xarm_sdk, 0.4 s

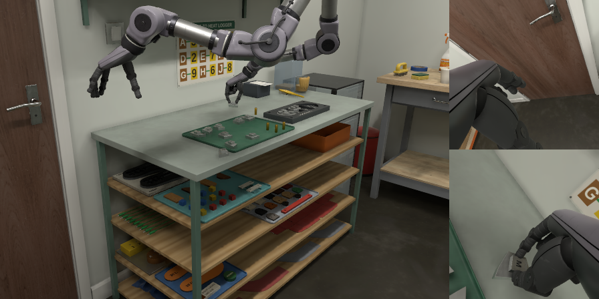R 417 -391 930, 6 1 -100, 100 4 6, 8, tips 14 30 124, 22 62 125, 5 44 63, -12 43 56, -28 40 51. L 592 425 1133, 0 0 -100, -100 0 0, 96, tips 15 12 123, 26 -105 124, 5 -106 125, -16 -106 122, -40 -102 103. Base. Camera 73 1468 1389, 19 -92 -35, -98 -20 1
right.set_servo_cartesian([416.6, -390.5, 930.1, 176.6, -0.6, 92.1])
right.set_gripper_position(69)
right.move_thumb(14.1, 30.1, 123.9)
right.move_index(21.7, 61.6, 125.4)
right.move_middle(5.0, 44.3, 63.0)
right.move_ring(-11.8, 43.1, 55.7)
right.move_little(-27.7, 39.8, 51.2)
left.set_servo_cartesian([592.5, 424.8, 1132.9, 180.0, 0.0, -90.0])
left.set_gripper_position(850)
left.move_thumb(15.0, 12.0, 123.1)
left.move_index(25.9, -105.4, 124.4)
left.move_middle(5.0, -106.2, 125.3)
left.move_ring(-16.1, -106.3, 121.7)
left.move_little(-39.7, -102.0, 103.2)
base.move(0.0, 0.0, 0.0)

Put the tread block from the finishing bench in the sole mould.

right.set_servo_cartesian([402.1, -421.1, 933.0, 176.6, -0.6, 101.2])
right.set_gripper_position(0)
right.move_thumb(15.8, 39.0, 121.3)
right.move_index(20.8, 52.5, 122.5)
right.move_middle(5.0, 44.4, 63.0)
right.move_ring(-11.6, 43.2, 55.7)
right.move_little(-27.5, 39.9, 51.1)
left.set_servo_cartesian([592.5, 424.7, 1132.9, 180.0, 0.0, -90.0])
left.move_thumb(15.0, 11.9, 123.1)
base.move(-0.1, 0.1, 0.0)
